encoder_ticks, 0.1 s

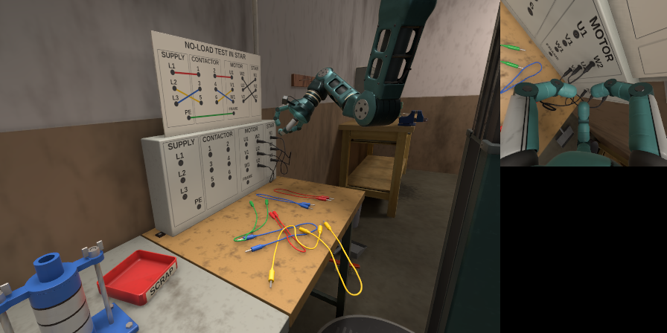R joints 42 6 112 48 -114 26, 474 -153 268, 77 -2 -64, 30 -87 38, 25, tips 0 -21 136, 18 10 137, -18 10 136. Torso joints 809. Base. Camera 45 667 381, 55 -79 -27, -82 -57 -4
2522,2117,3327,2591,748,2348,25,0,-21,136,18,10,137,-18,10,136,809,0,0,2048

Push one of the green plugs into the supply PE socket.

2518,2101,3347,2590,761,2362,25,0,-21,137,18,10,137,-18,10,136,809,0,0,2048
